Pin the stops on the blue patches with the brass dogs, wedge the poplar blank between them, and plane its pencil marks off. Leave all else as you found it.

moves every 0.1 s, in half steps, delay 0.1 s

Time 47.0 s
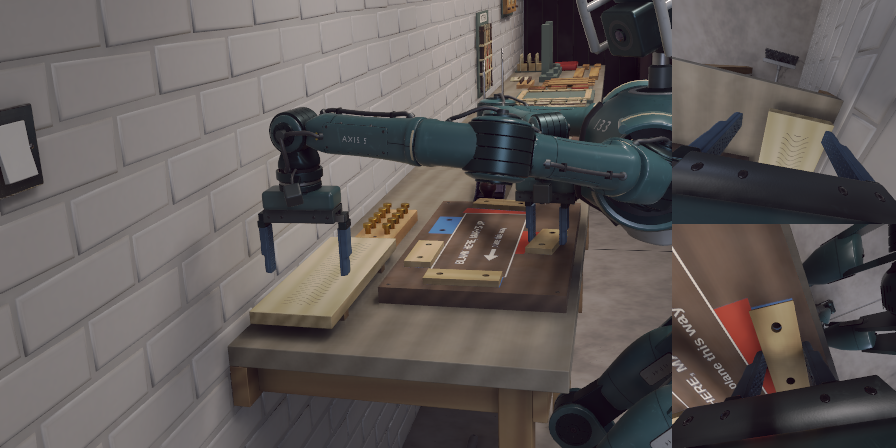C516 R591618635499600500589500454049e581569709 L479598551500600500405500530110e547549519

R500502500499500498515
hold
hold
hold
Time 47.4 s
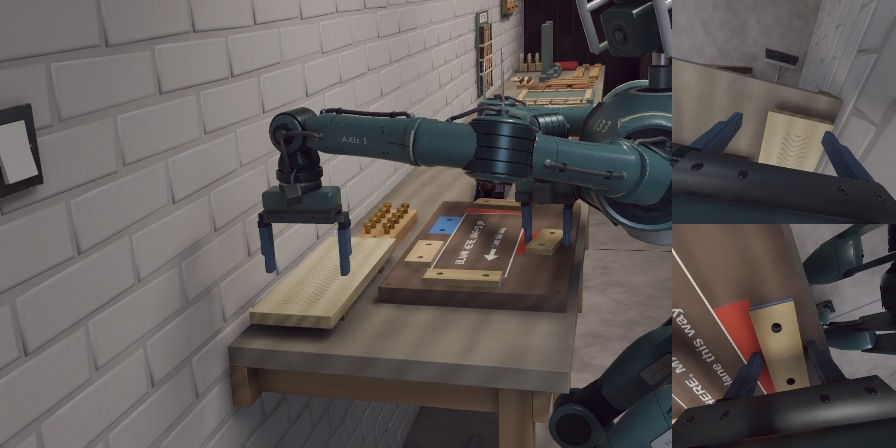C516 R591619635500600500589500454064e582569710 L479598551500600500405500530110e547549519

R500484500
R498454501
R488440525502512499500
R475452565502536499500
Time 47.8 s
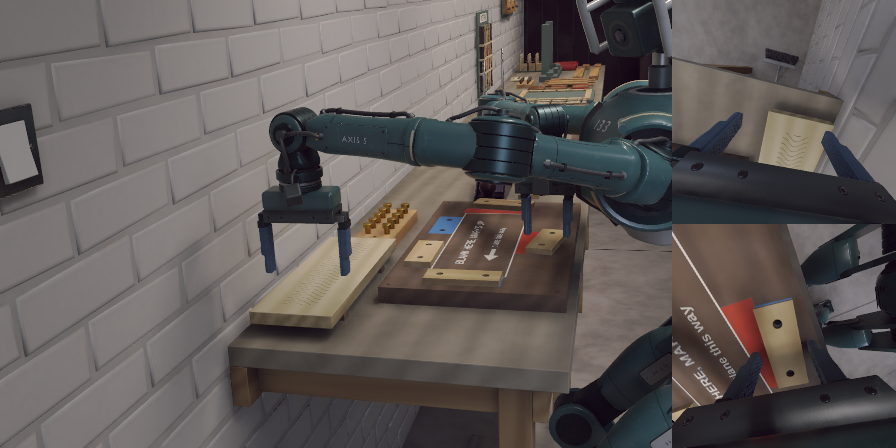C516 R590611637500600500587500451064e583565711 L479598551500600501405500530110e547549519

R464474599499558498500
R463492617499570498500
R469500625499574498500e625506593
R478502628500576500500
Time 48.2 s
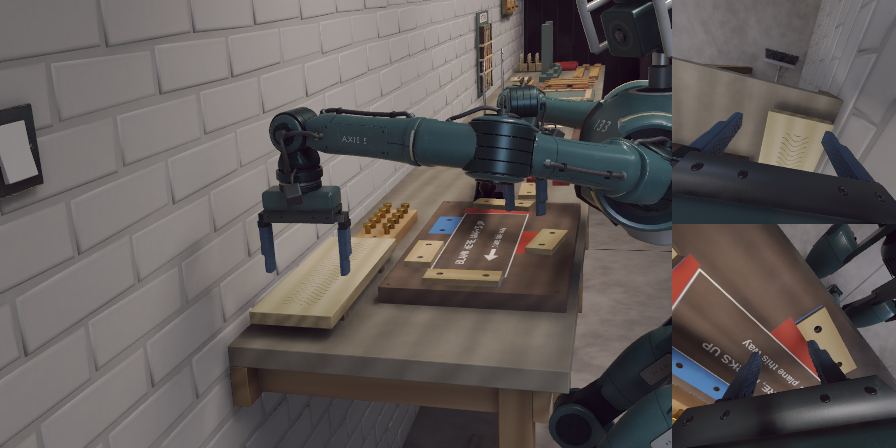C516 R583608660501600498556498417064e604565731 L479598551500600500405500530110e547550519

R492502628500578500500
R505502624499578498500
R515504622499578498500
R522504621500578500500
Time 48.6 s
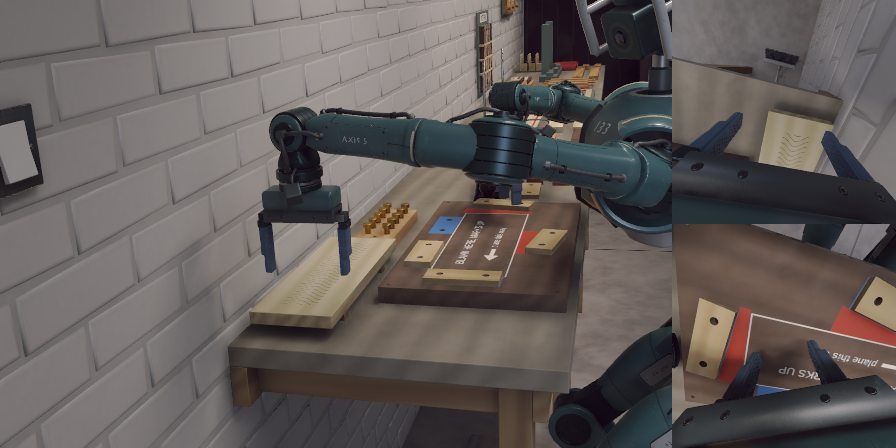C516 R584608686500600496502496400064e633568742 L479598551500600501405500530110e547550519

R528502622500578500500e633502508
R532502622500578500500
R534502621500578500500
R536504619500578500500
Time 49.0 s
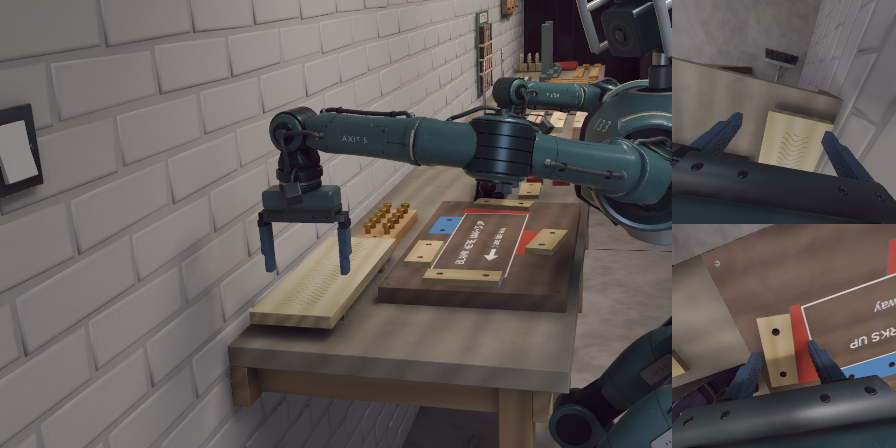C516 R590609712497600495448495415064e659569742 L479598551500600500405500530110e547549519

R539502617500576500500
R543502619501576502500
R546502620501578502500
R547502619501578502500e552502480
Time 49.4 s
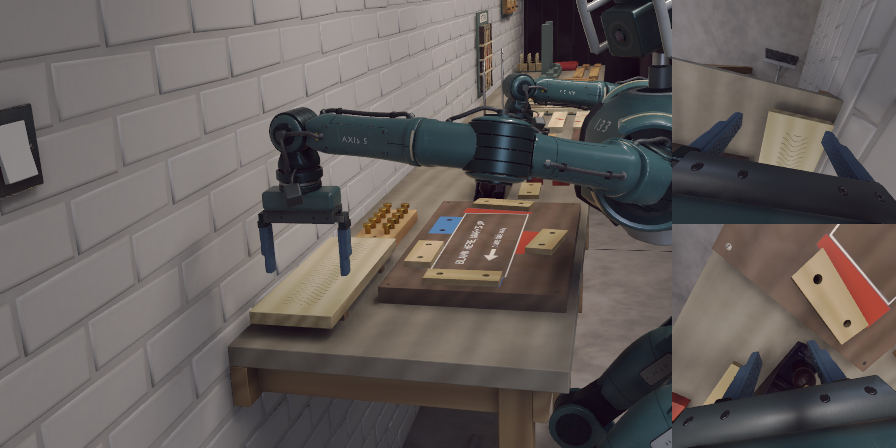C516 R599609736494600497410493456064e676569738 L479598551500600500405500530110e547549519

R548502620501578502500e540506484
R550502619501576502500
R547502609501570502500
R539502590501560502500
